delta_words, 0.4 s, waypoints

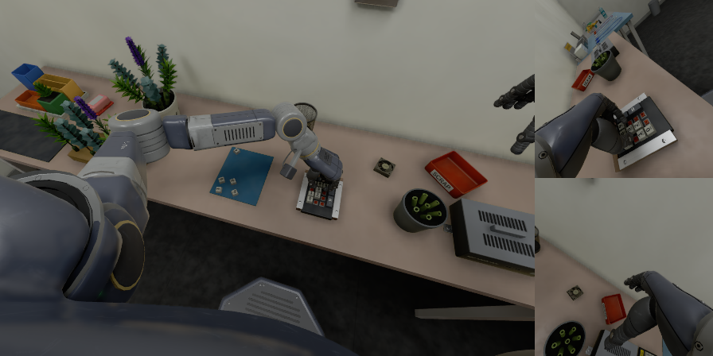R 442 304 299, 0 100 0, 30 0 95, 96, tips 15 -12 123, 21 106 124, 4 106 125, -13 107 122, -28 104 102. L 148 564 311, 0 100 0, -96 0 28, 8, tips 15 -31 124, 15 -65 125, 7 -43 73, -10 -40 65, -21 -39 59. Base. Head 17 59. Camera 1468, 0 86 52, 100 0 0

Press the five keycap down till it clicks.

R right 0 tipaway 0 L right 6 up 7 tipnear 1 tipright 2 open 18t500512500i500490500m500500502r500500501l500500501 B500500500 E500500
